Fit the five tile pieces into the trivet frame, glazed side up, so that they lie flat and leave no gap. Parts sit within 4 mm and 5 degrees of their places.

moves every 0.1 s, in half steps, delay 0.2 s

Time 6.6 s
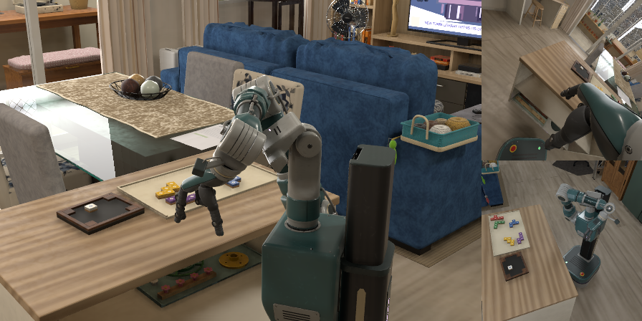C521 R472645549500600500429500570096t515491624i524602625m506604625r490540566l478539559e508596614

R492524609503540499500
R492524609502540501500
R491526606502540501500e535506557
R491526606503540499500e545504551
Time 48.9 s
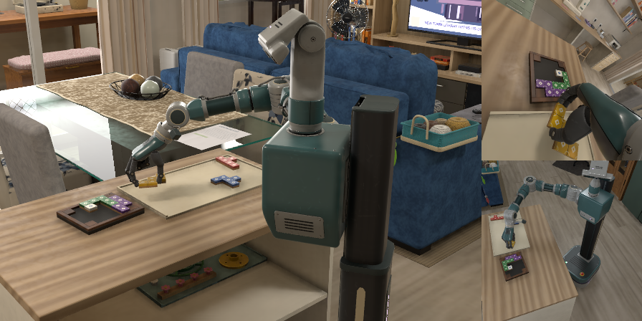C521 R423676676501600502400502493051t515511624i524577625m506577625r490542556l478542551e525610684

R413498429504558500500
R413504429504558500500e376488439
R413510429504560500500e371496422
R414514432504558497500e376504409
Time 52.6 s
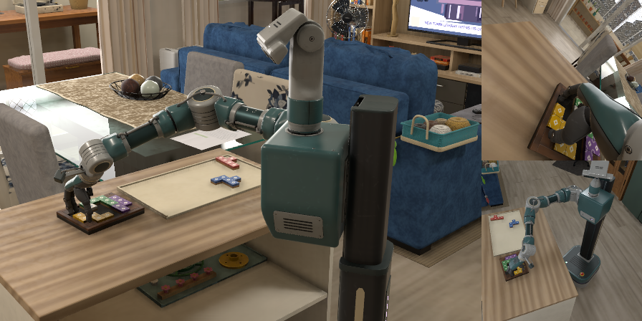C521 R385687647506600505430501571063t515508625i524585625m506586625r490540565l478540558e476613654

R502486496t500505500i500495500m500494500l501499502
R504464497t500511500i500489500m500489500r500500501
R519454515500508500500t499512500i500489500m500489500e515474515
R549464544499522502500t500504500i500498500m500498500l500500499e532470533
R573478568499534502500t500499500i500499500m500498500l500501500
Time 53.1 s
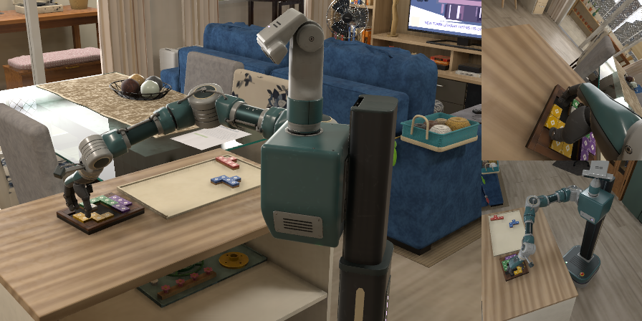C521 R386682648506600505431500573045t515516625i524576625m506577626r490541566l479539560e478609656

R581486577500538500500t500498500l500501500
R579488576498538499500t500504499i500496499m500496499r500500499l501500500
R579492574500538500500t500502500i500498500m500498500r500499500l500499500e553492542
R580494575500538500500t500503500m500498500e550494538
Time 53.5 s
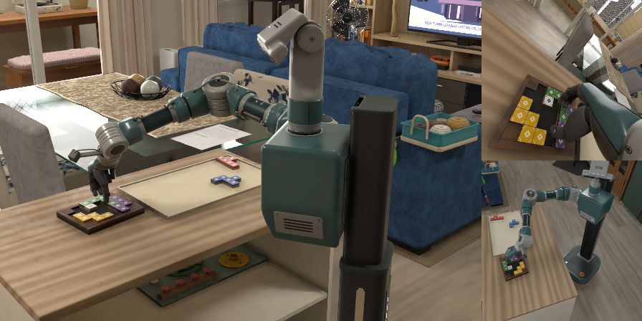C521 R402678664505600503452500588043t515517624i524575625m506575625r490541566l479540560e489606666

R580496575500538500500t500506499i500497500m500497499r500500499l500500499e554494535
R579496576500538500500t500501500i500499500m500499500r500501500l501500500
R579496576500538500500m500501500
R580496575500538500500i500501500r500500501l500500501
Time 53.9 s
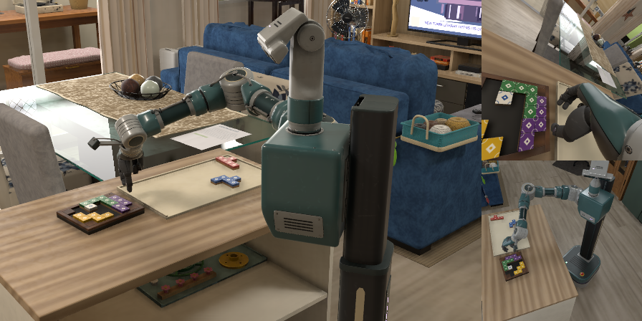C521 R418677680504600501478500598035t515522624i524572625m506572625r490540565l479539559e501604674

R580498575500538500500i500501500e557502526
R580498575502538501500e554500522
R580498575502538501500e550506520
R580500575502538501500e551508518
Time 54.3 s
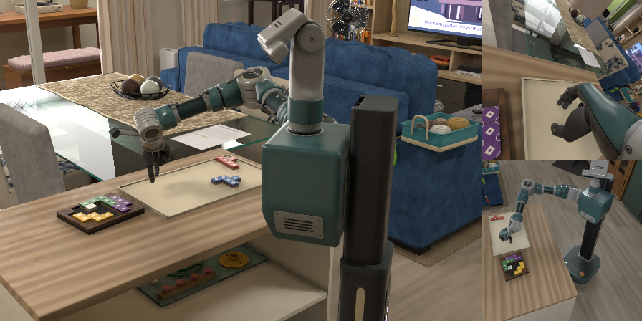C521 R435677696503600500506500600039t515520624i524573625m506574625r490540566l479539560e513605680

R579500576500538500500e549506515
R579500576500538500500
R580500575502538501500
R580502575502538501500
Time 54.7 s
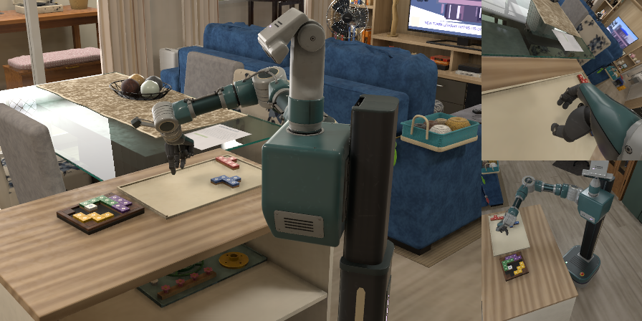C521 R452677713503600499533500594039t515520624i524574625m506574625r490540566l478539560e523606683

R580502575502538501500
R579504574502538501500e525506504
R580506575502538501500
R579504576502536501500
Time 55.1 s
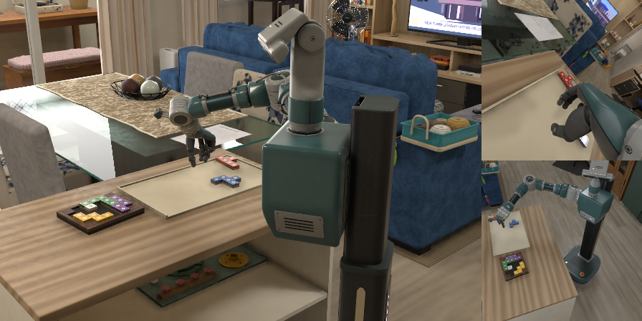C521 R468678729501600499558500582039t515520624i524574625m506574625r490540566l478539560e531609685

R580508575503538499500
R572510565503534499500
R556512552503526499500
R540512535502518501500
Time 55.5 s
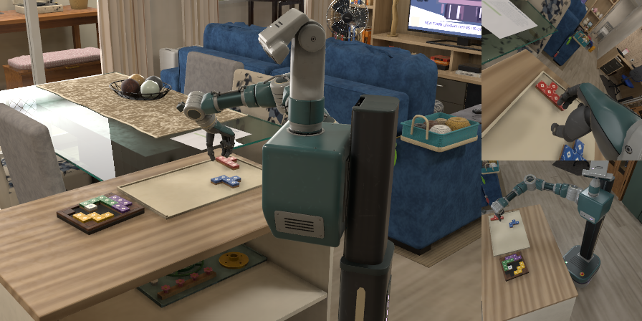C521 R484680745501600500577499563039t515520624i524574625m506574625r490540566l478539560e534611685

R525512520502512501500
R515510510
R505504503501502498500
hold
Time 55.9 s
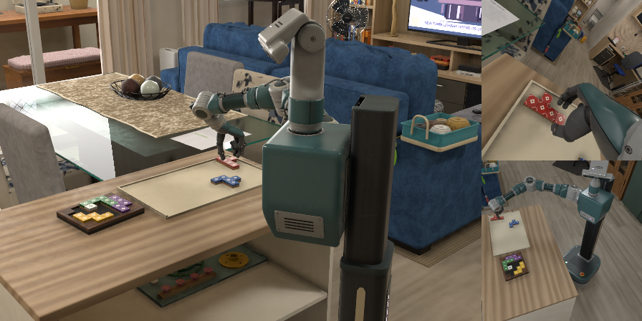C521 R490683751501600501583499556039t515520624i524574625m506574625r490540566l478539560e533613686

R502498496
hold
R502504496
R501518498499502502500
R498526499
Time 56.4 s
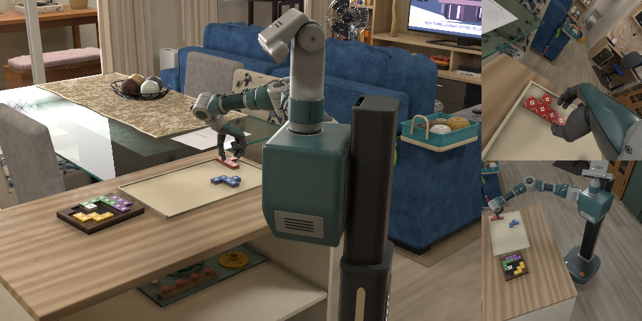C521 R491683751502600501583498555039t515520624i524574625m506574625r490540566l478539560e532614685

R499524497e484506496
R502514496
hold
hold
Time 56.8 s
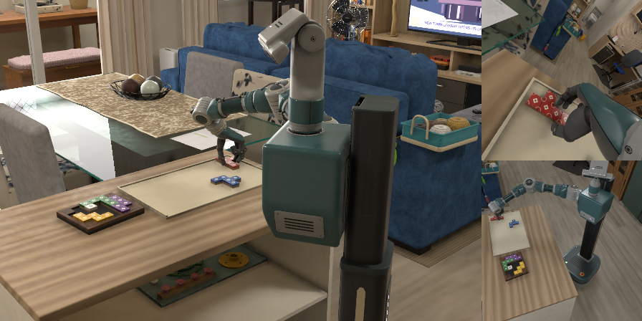C521 R490689752501600500584499555039t515520624i524574625m506574625r490540566l478539560e530615685

hold
Rt500505500i500496500m500495500
hold
Rt500505500i500495500m500495500
Rt500504500i500495500m500495500
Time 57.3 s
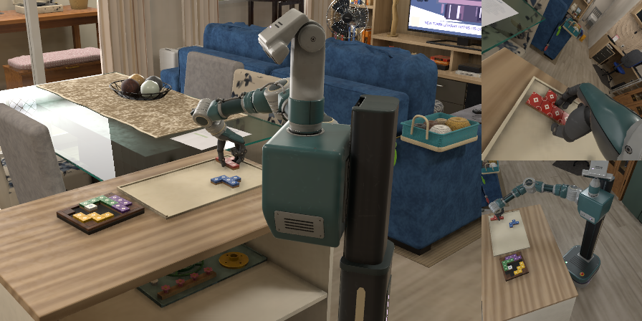C521 R490689752501600500584499555035t515522624i524572625m506572625r490540566l478539560e530615685

Rt500504500m500495500
Rt500504500i500495500m500495500
Rt500499500i500495500m500500499
Rt500501500i500499500m500499500
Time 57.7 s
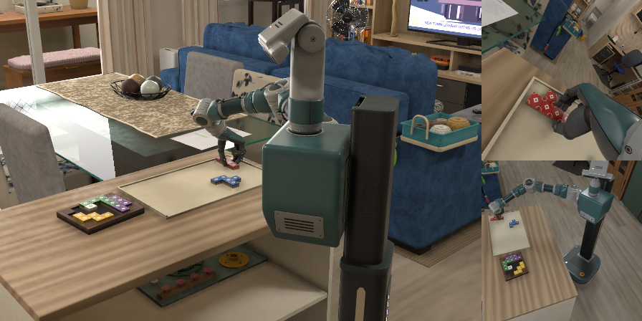C521 R490689752501600500584499555025t515526625i524567625m506566626r490540566l478539560e530615685

Rt500506498i500499499m500497499r500500499l500500499
Rt501512497i499498499m500495499r500500497l501500497
Rt501514497i499496499m500494498
Rt501512498i499495499r500500497
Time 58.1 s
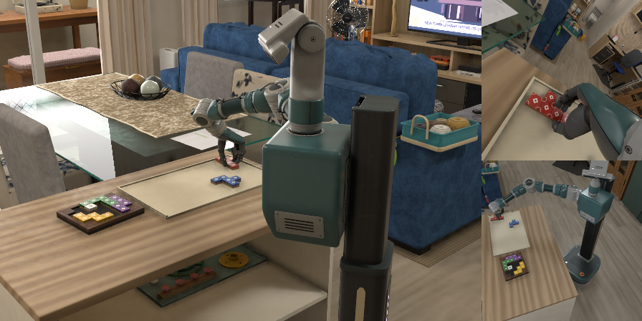C521 R490689752501600500584499555024t515526624i524566625m506565625r490540566l478539559e530615685

Rr500500497l501501497
hold
Rt500511497r500500497
Rr500500497l500500498
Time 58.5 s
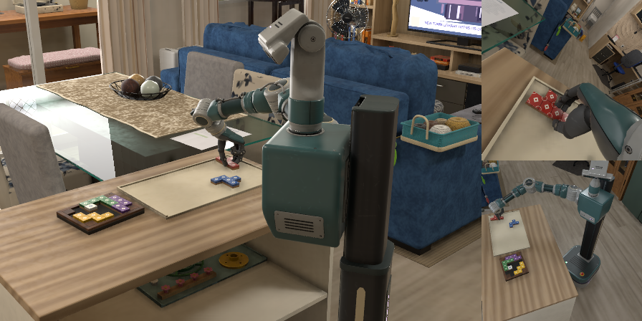C521 R490689752501600500584499555023t516528625i523566625m507565625r490540562l479540556e530615685

hold
R502496496r500501497l500500498
R502490496
R502478496
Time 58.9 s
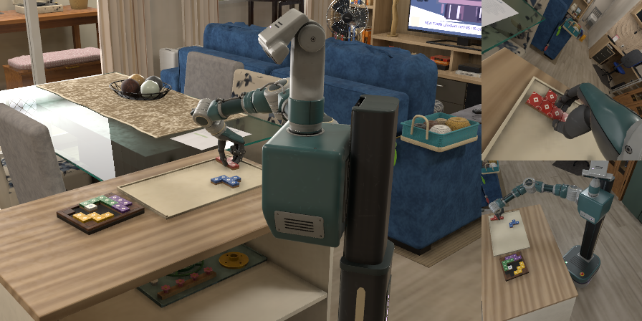C521 R490689752501600500584499555023t515528624i523566625m507566625r490540559l479540553e530615685

R502468496r499501499l500501499
R502470496
R500482496
Rr500501499l500501499
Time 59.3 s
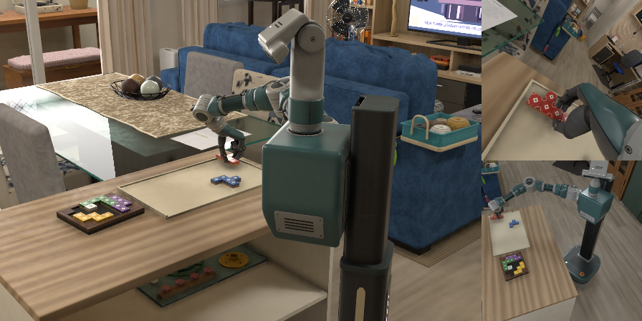C521 R491684752501600500584499555023t515528624i523566625m507566625r490541557l479541552e532613685

hold
hold
R502478496
R502456496
R502444496
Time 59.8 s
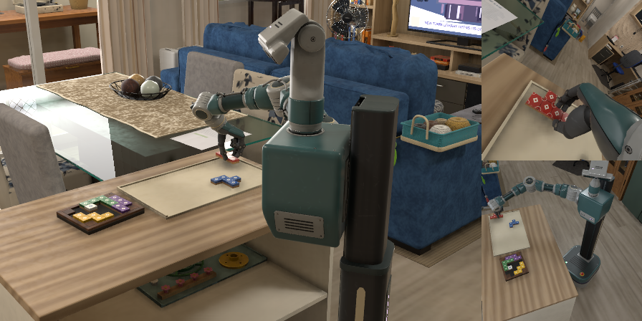C521 R490683752501600500584499555023t515528624i523566625m507566625r490542556l478542551e532613685

R502444496
R502452496
R502460496
R502478496
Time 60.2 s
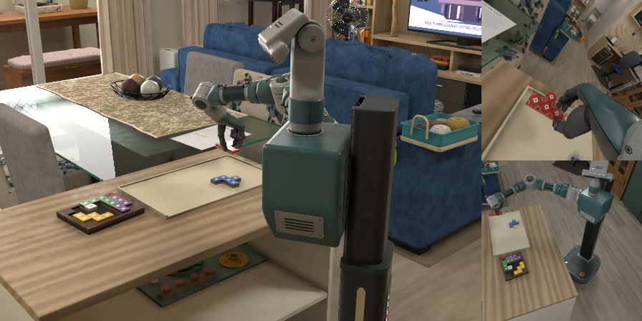C521 R490672752501600500584499555023t515528624i523566625m507566625r490542556l478542551e534610685

R502490496
hold
hold
hold
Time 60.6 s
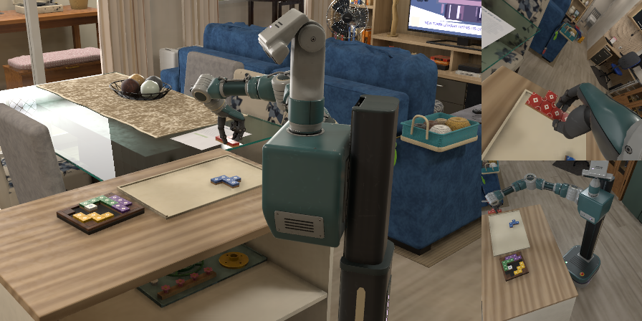C521 R490668752501600500584499555023t515528624i523566625m507566625r490542556l478542551e535609685

R497498496502496501500
R489496492502492501500
R475494487500486500500
R460490481500478500500
R446490474500468500500
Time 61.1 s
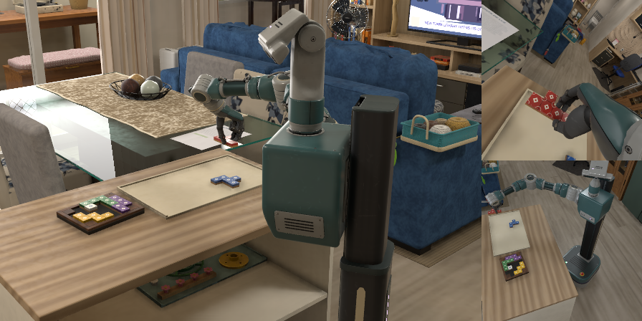C521 R488668751501600500581499559023t515528624i523566625m507566625r490542556l478542551e535609685

R432488466502458501500
R419486457502448501500e493508501
R405484445499438502500e493514501
R395486433499428502500e493518501
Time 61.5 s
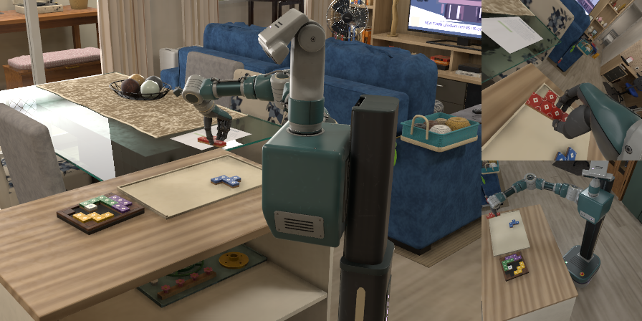C521 R473666744501600501560499580023t515528624i523566625m507566625r490542556l478542551e533608685

R391484424501418503500e495520502
R395486417502414501500e495526502
R400488415501412503500e495528502
R409490415499412502500e495532502
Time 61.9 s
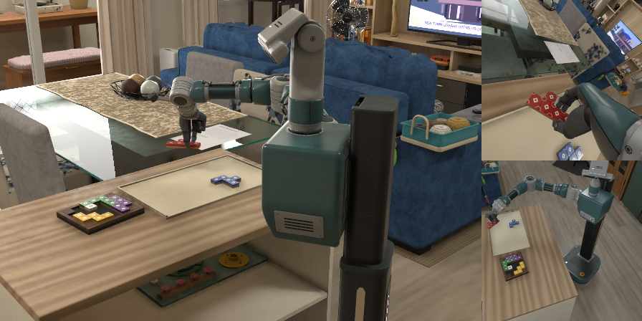C521 R451663729500600500507500600023t515528624i523566625m507566625r490542556l478542551e532612685

R417492417499414502500
R426494422499418502500
R433496426498422504500
R442496430498426504500
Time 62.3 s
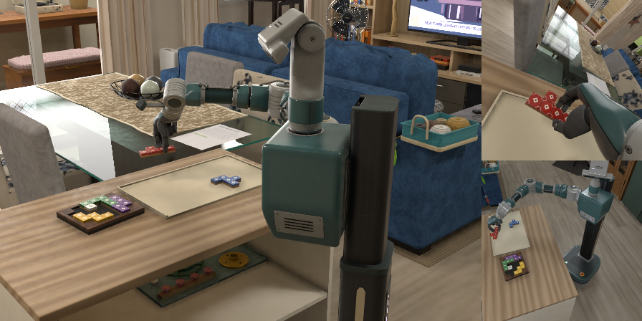C521 R433662712500600500448501585023t515528624i523566625m507566625r490542556l478542551e530617685

R449498434499430502500
R453500439499434502500
R456500442499436502500
R459502444499438502500e462570486
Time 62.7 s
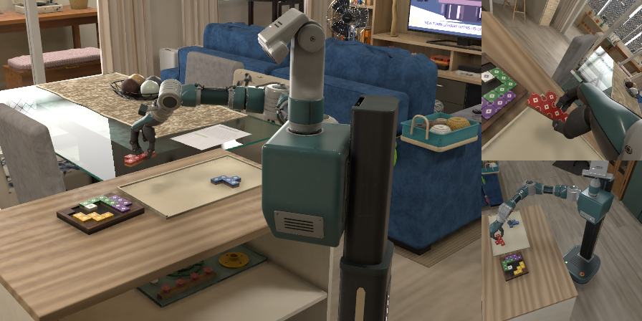C521 R421662699500600499412501548023t515528624i523566625m507566625r490542556l478542551e526618685

R461502445499440502500t501510497m499493497r500501499e443622472
R465510447497440501500e436610466
R465510447497438501500e436574463
R466506448499442502500e436540466
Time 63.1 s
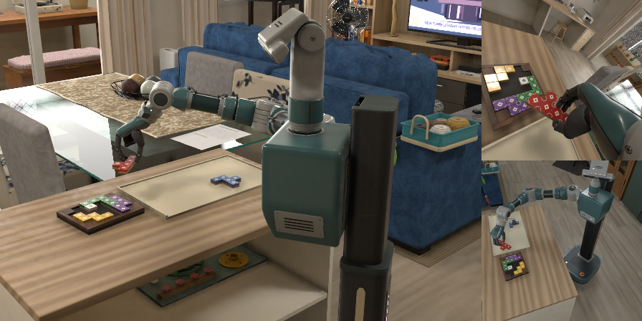C521 R413663688501600498400501507023t516527624i523566625m506565625r490543556l478542551e516634680

R468502449500446500500e436524463
R470506450500450500500e434518463
R471506453500452500500e435510461
R472506458500456500500e436504459
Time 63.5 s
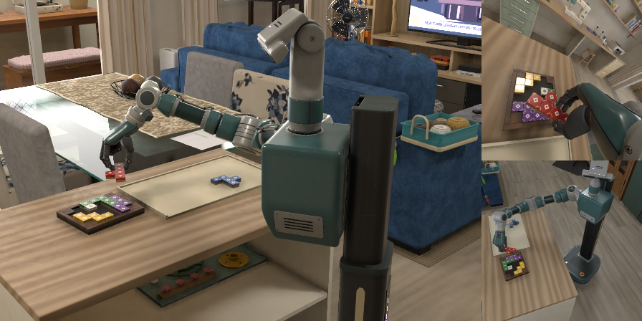C521 R406665677502600497405501468023t516527624i523565625m506565625r490543556l478542551e503641673

R474506459500460500500e440498459
R477508463500464500500e446494460
R483506468500470500500e453492466
R487504473500476500500e463490471
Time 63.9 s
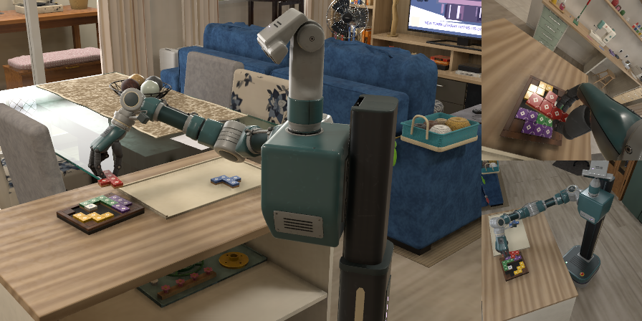C521 R400667669503600497419501441023t516527624i523565625m506565625r490543556l478542551e491641665

R491504479500482500500e471490478
R492502485500486500500t499511497m500495498e476488481
R497500489500492500500
R499498493502496501500
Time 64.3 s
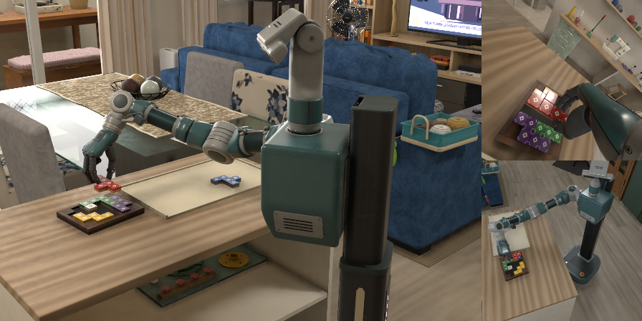C521 R397669665503600497429500430023t516527624i523565625m506565625r490543556l478542551e485639660

hold
hold
R502520496
R502540496
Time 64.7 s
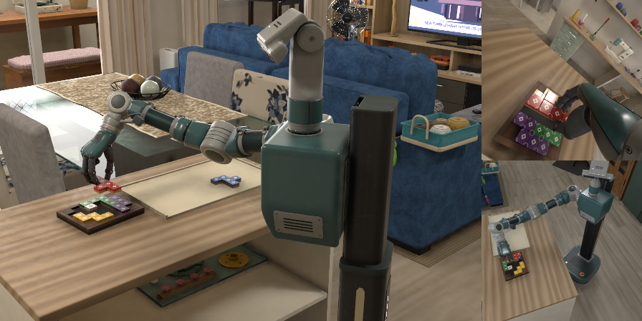C521 R397669665503600498430501428023t515528624i523565625m506565625r490543556l478542551e485639660

R502554496498500499500
R502550496
R502542496
R502526496
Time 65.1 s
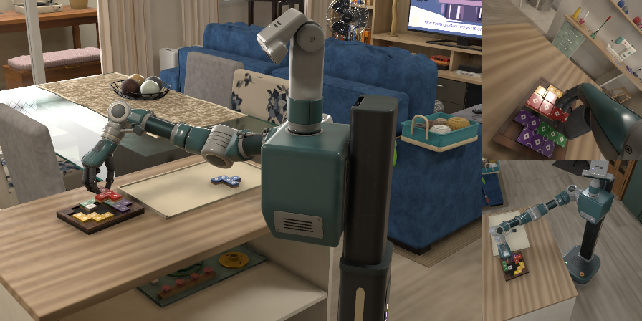C521 R397679665503600497430500428023t515528624i523565625m506565625r490543556l478542551e485643659

R502512496
hold
hold
R501504498498502499500
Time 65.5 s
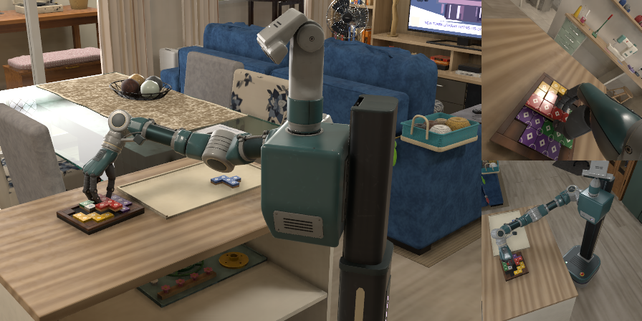C521 R397683665503600497430500428023t515528624i523565625m506565625r490543556l478542551e486645658

R501510498496504498500t501510498m500494498
R501510498496504498500
R501506498
R502504496
R502504496
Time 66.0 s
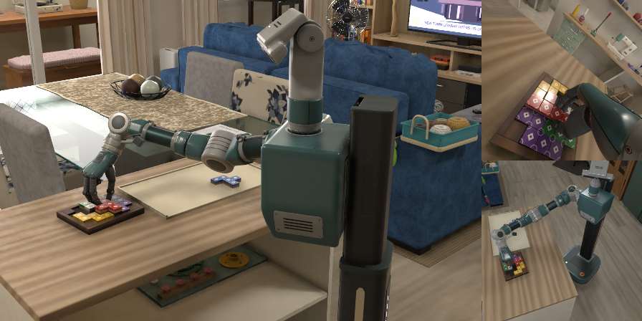C521 R397685665504600495429499430023t515527624i523565625m506565625r490543556l478542551e485645657

hold
hold
R502498496
hold
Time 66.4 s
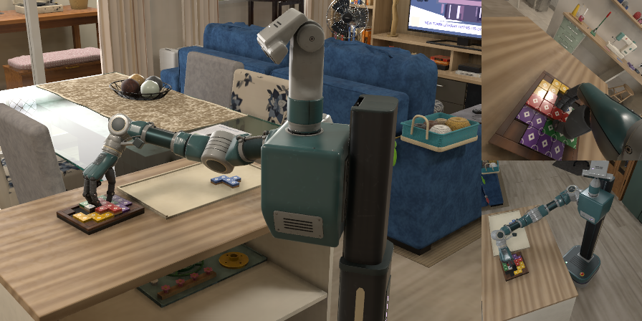C521 R397686665504600495429499430023t515527624i523565625m506565625r490543556l478542551e485646657

Rt501508498i500496499m500495499
Rt500503500i500499500m500498500
Rt500499500i500501500m500501500
Rt500499500i500502500m500502500
Rt500498500i500502500m500502500
Rt500498500i500503500m500503500
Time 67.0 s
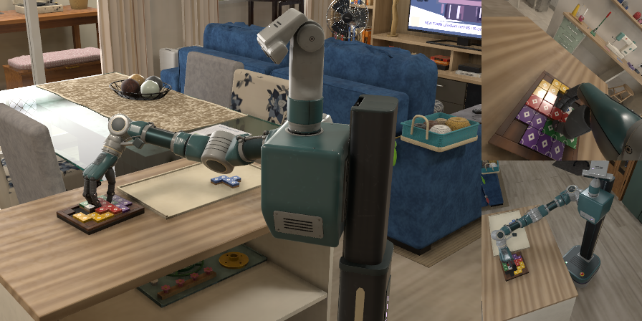C521 R397686665504600495429499430025t515526625i523566626m506566625r490543556l478542551e485646657

Rt500496500i500505500m500504500r500499502l500499501
Ri500504500m500504500r500498506l501498505
Rr500499504l500499504
Rr500499503l500499503
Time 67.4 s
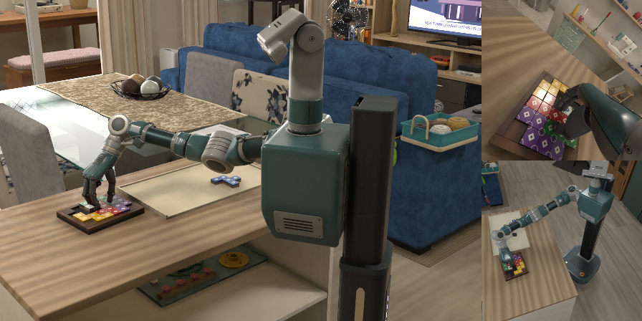C521 R397686665504600495429499430032t515523625i524570625m506570625r490542557l478541551e485645657

Rr500499505l501498503
Rl501498503
Rr500500505
Rr500500502l500500502
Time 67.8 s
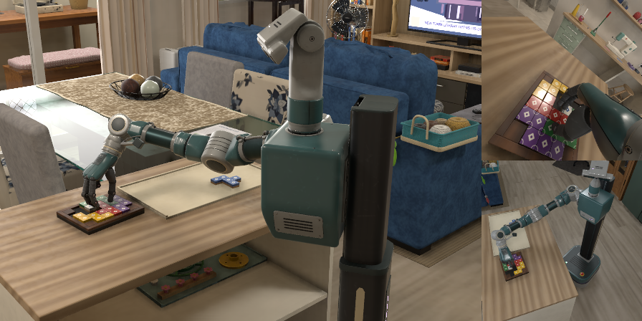C521 R397686665504600495429499430035t515522624i524572626m506572625r490540563l479539556e485645657

hold
R504496497t500498500i500502500m500503500l500501501
R507480499500498500500t500492500i500508500m500508500l500501501
R518462505500494500500t500487500i500513500m500513500
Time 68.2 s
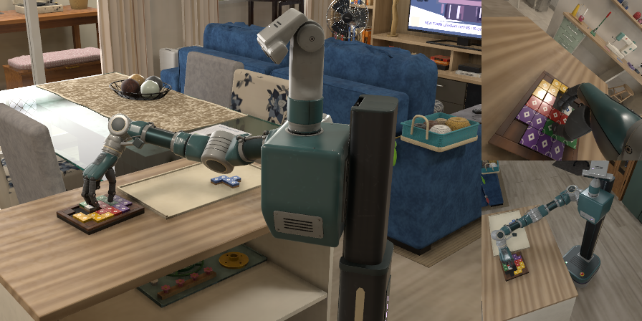C521 R397685665504600495429499430035t515522624i524572626m506572625r490540566l479538559e485646657

R550460522502480501500t500483500i500517500m500516500
R581472539502464501500t500482500i500518500m500518500
R599484548501456503500t500482500i500515500m500518500
R602490550499456502500
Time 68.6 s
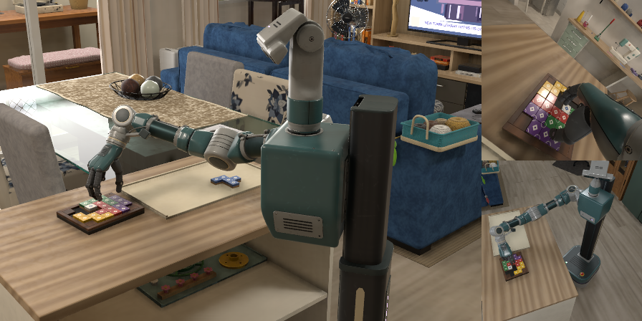C521 R406679670504600496439500421070t515505625i524590626m506590626r490540566l478539560e490644662

R602494550500456500500i500506500
R601496549500454500500
R601496549502454501500t500499500e543484534
R603498548502454501500e554474540
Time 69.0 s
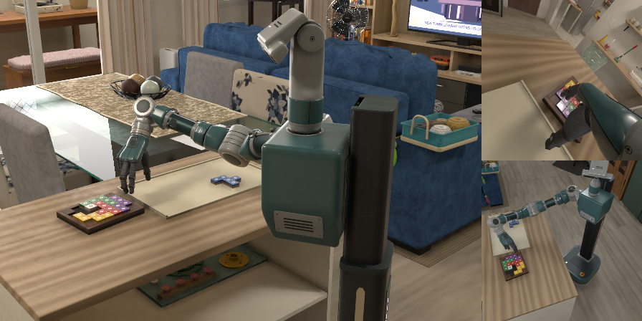C521 R427677681504600498467499406094t515492624i524602626m506602626r490540566l478539560e499644669

R602498550500456500500e557466537
R602500550500456500500e554456538
R601502549500456500500e557444537
R601502549499456502500e557440533
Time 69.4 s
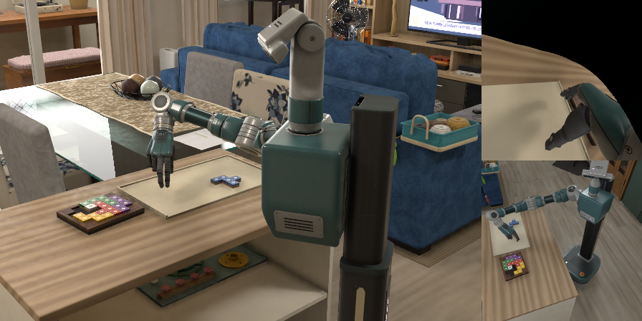C521 R447677692503600500499500400095t515492624i524602626m506602625r490540566l478539560e512638678

R602504550499456502500e554442526
R602506550499456502500e551446518
R601510549500456500500e545450513
R595512546500458500500e541462508
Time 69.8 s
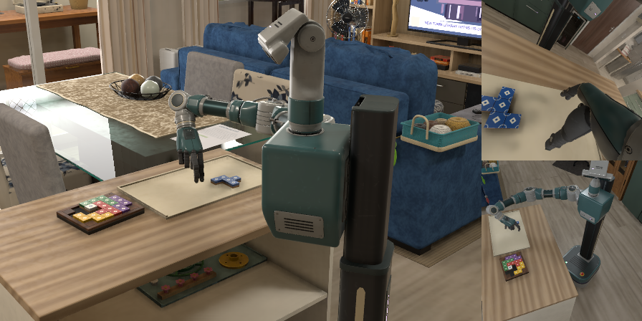C521 R469678703502600500531499405095t515492624i524602626m506602625r490540566l478539560e525626684

R580514538500464500500e534478504
R562516528500472500500e520492504
R541518517500482500500
R525516509501490498500
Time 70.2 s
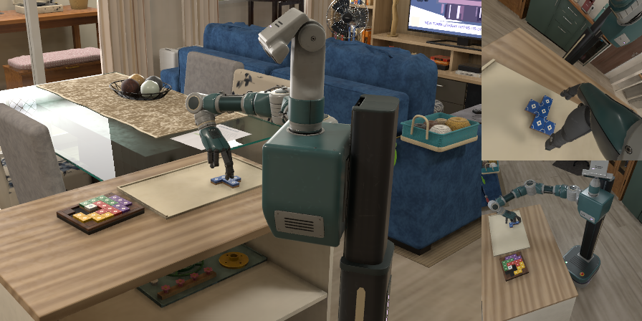C521 R485681712501600500555499416095t515492624i524602626m506602625r490540566l478539560e533620686

R511510501
hold
R501498498500500500500
hold
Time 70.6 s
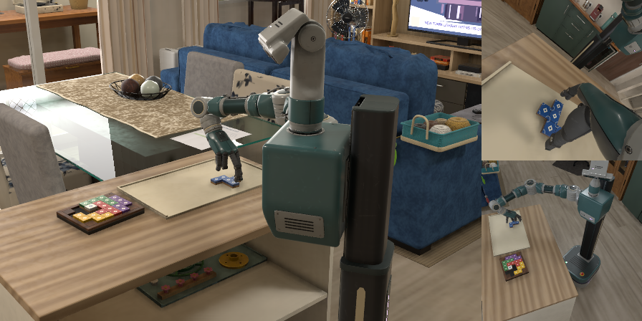C521 R488684713501600500558499419095t515492624i524602626m506602625r490540566l478539560e535621686

hold
R502512496
R502524496502498501500
R502524496
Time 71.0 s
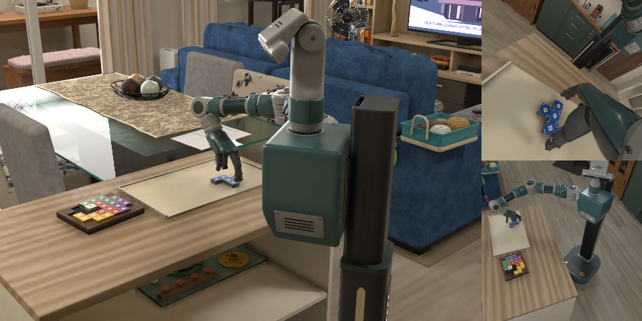C521 R489685714501600500559499419095t515492624i524602626m506602625r490540566l478539560e534621686

R502516496
R502508496
hold
hold
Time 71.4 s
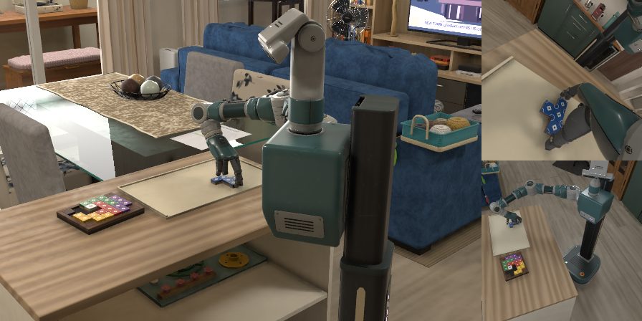C521 R489689714501600500559499419095t515492624i524602626m506602625r490540566l478539560e534622686

hold
Rt500505500i500498500m500496500
hold
Rt500505500i500498500m500495500
Rt500504500i500497500m500495500
Rt500505500m500495500
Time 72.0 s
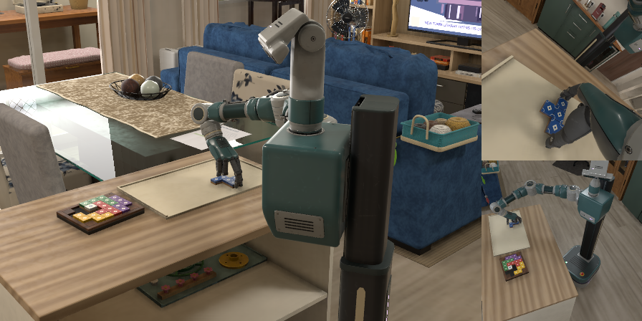C521 R489689714501600500559499419087t515496624i524599626m506599625r490540566l478539560e534622686

Rt500505500i500497500m500495500
Rt501500500i500497499m500501500
Rt500499500
Rt500502501i500502500m500499500
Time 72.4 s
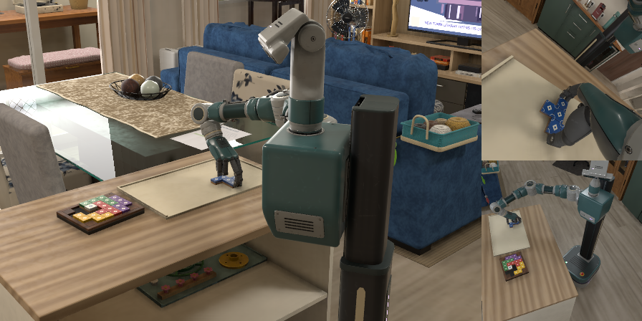C521 R489689714501600500559499419081t515499624i524596626m506595625r490540566l478539560e534622686

Rt500509501i500501501m500497500l500500499
Rt500513501i500497501m500494500r500500497l501500497
Rt500514500i500494501m500493500
Rm500492500r500500497
